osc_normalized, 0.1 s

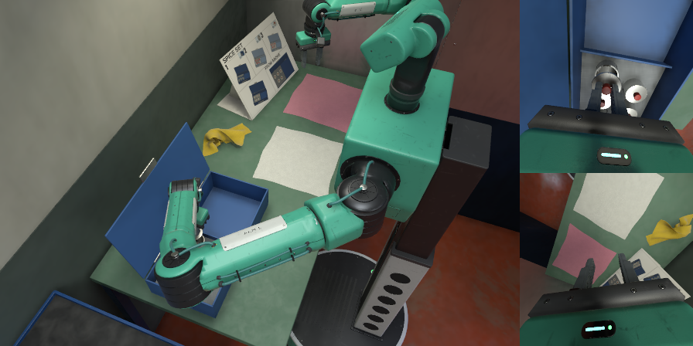R 382 -414 1220, -1 1 -100, 76 64 0, 44. L 544 245 981, 0 1 -100, -100 0 0, 16. Base. Camera 84 794 2135, 24 -57 -78, -93 -37 -1

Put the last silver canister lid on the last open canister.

[0.000, 0.000, 0.000, 0.000, 0.000, 0.000, 0.20, -0.002, 0.000, -0.054, 0.000, 0.000, 0.000, 0.82, 0.000, 0.000, 0.000]
